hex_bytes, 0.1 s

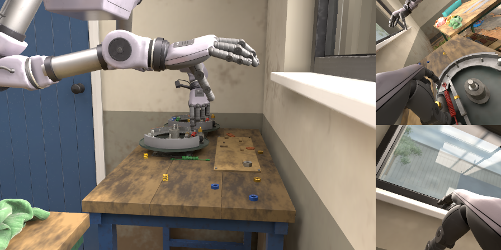R 87 36 712, 72 67 18, 69 -68 -25, 96, tips 15 -12 123, 26 105 124, 5 106 125, -16 106 122, -40 102 103. L 26 244 1275, 1 100 0, -1 0 100, 43, tips 15 -7 124, 24 -86 126, 5 -44 74, -11 -40 66, -27 -37 59. Base. Camera 346, 0 19 98, 100 0 0

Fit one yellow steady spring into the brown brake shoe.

8008008008008008000008008008008008008008008008008008008008008008007207857B97EC7D871DA888007CD800800829800800800800800800800800800800800800800
